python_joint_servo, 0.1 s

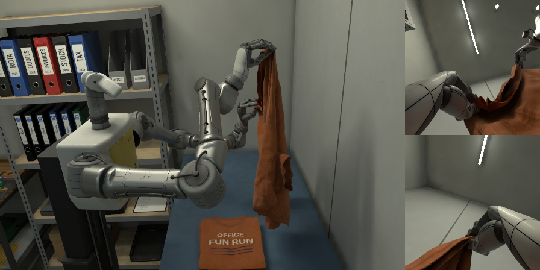R joints 88 34 -41 111 156 57 -98, 647 101 890, 87 46 17, -16 -8 98, 0, tips 17 41 135, 25 54 136, 6 53 136, -11 52 132. L joints 15 55 -18 115 68 58 -24, 618 381 608, 82 -22 53, 51 -15 -85, 0, tips 17 -42 134, 27 -53 135, 7 -52 136, -11 -52 132. Torso joints 861. Base. Camera 607 -1035 1077, -16 90 -40, 99 15 -7
right.servo_j([1.536, 0.598, -0.707, 1.935, 2.725, 0.992, -1.718])
right.gripper.move(0.000)
right.move_thumb(0.017, 0.041, 0.135)
right.move_index(0.025, 0.054, 0.136)
right.move_middle(0.006, 0.053, 0.136)
right.move_ring(-0.011, 0.052, 0.132)
left.servo_j([0.269, 0.963, -0.313, 2.009, 1.194, 1.009, -0.425])
left.gripper.move(0.000)
left.move_thumb(0.017, -0.042, 0.134)
left.move_index(0.027, -0.053, 0.135)
left.move_middle(0.007, -0.052, 0.136)
left.move_ring(-0.011, -0.052, 0.132)
torso.move(0.861)
base.move(0.000, 0.000, 0.000)

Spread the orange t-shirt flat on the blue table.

right.servo_j([1.505, 0.638, -0.707, 1.961, 2.703, 0.955, -1.649])
right.move_thumb(0.023, 0.084, 0.112)
right.move_index(0.018, 0.030, 0.124)
right.move_middle(0.005, 0.039, 0.129)
left.servo_j([0.284, 1.030, -0.286, 2.000, 1.235, 0.973, -0.342])
left.move_thumb(0.023, -0.082, 0.112)
left.move_index(0.018, -0.030, 0.123)
left.move_middle(0.005, -0.040, 0.128)
torso.move(0.862)
